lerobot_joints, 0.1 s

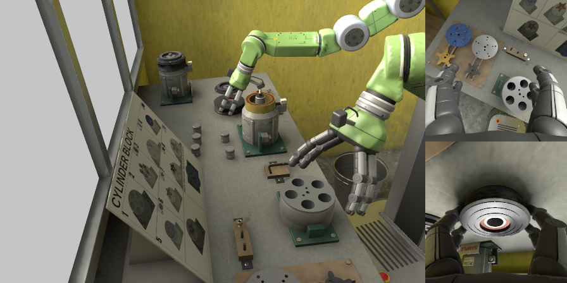R joints 21 -12 55 49 152 82 78, 554 -399 23, 34 -21 -92, 52 85 0, 107, tips 19 -64 147, 18 59 147, -18 60 147, -18 -63 147. L joints 10 -13 56 79 145 109 -122, 592 288 199, 54 9 -84, 21 -98 3, 126, tips 18 74 147, 18 -74 147, -18 -74 147, -18 74 147. Torso joints 773. Base. Camera 899 690 637, -19 -80 -57, -96 29 -8
{"right_j1.pos": 21.0, "right_j2.pos": -11.7, "right_j3.pos": 54.8, "right_j4.pos": 49.5, "right_j5.pos": 151.9, "right_j6.pos": 81.8, "right_j7.pos": 78.0, "right_grip.pos": 85, "right_thumb_x.pos": 18.7, "right_thumb_y.pos": -64.0, "right_thumb_z.pos": 147.4, "right_index_x.pos": 18.4, "right_index_y.pos": 59.3, "right_index_z.pos": 147.0, "right_middle_x.pos": -18.4, "right_middle_y.pos": 60.3, "right_middle_z.pos": 147.1, "right_ring_x.pos": -18.4, "right_ring_y.pos": -63.1, "right_ring_z.pos": 146.6, "left_j1.pos": 10.3, "left_j2.pos": -13.0, "left_j3.pos": 56.3, "left_j4.pos": 79.3, "left_j5.pos": 145.4, "left_j6.pos": 108.6, "left_j7.pos": -122.2, "left_grip.pos": 100, "left_thumb_x.pos": 18.4, "left_thumb_y.pos": 74.0, "left_thumb_z.pos": 146.6, "left_index_x.pos": 18.4, "left_index_y.pos": -74.1, "left_index_z.pos": 146.5, "left_middle_x.pos": -18.4, "left_middle_y.pos": -74.1, "left_middle_z.pos": 146.5, "left_ring_x.pos": -18.4, "left_ring_y.pos": 74.1, "left_ring_z.pos": 146.5, "t1.pos": 772.8, "forward.pos": 0.0, "left.pos": 0.0, "turn_left.pos": 0.0}

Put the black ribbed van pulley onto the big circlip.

{"right_j1.pos": 21.0, "right_j2.pos": -11.7, "right_j3.pos": 54.8, "right_j4.pos": 49.5, "right_j5.pos": 152.0, "right_j6.pos": 81.8, "right_j7.pos": 78.0, "right_grip.pos": 72, "right_thumb_x.pos": 18.7, "right_thumb_y.pos": -34.0, "right_thumb_z.pos": 149.4, "right_index_x.pos": 18.4, "right_index_y.pos": 15.3, "right_index_z.pos": 144.0, "right_middle_x.pos": -18.4, "right_middle_y.pos": 16.3, "right_middle_z.pos": 145.1, "right_ring_x.pos": -18.4, "right_ring_y.pos": -15.1, "right_ring_z.pos": 144.6, "left_j1.pos": 10.3, "left_j2.pos": -13.0, "left_j3.pos": 56.3, "left_j4.pos": 79.3, "left_j5.pos": 145.4, "left_j6.pos": 108.6, "left_j7.pos": -122.2, "left_grip.pos": 100, "left_thumb_x.pos": 18.4, "left_thumb_y.pos": 74.0, "left_thumb_z.pos": 146.6, "left_index_x.pos": 18.4, "left_index_y.pos": -74.1, "left_index_z.pos": 146.5, "left_middle_x.pos": -18.4, "left_middle_y.pos": -74.1, "left_middle_z.pos": 146.5, "left_ring_x.pos": -18.4, "left_ring_y.pos": 74.1, "left_ring_z.pos": 146.5, "t1.pos": 772.8, "forward.pos": 0.2, "left.pos": 0.0, "turn_left.pos": 0.0}
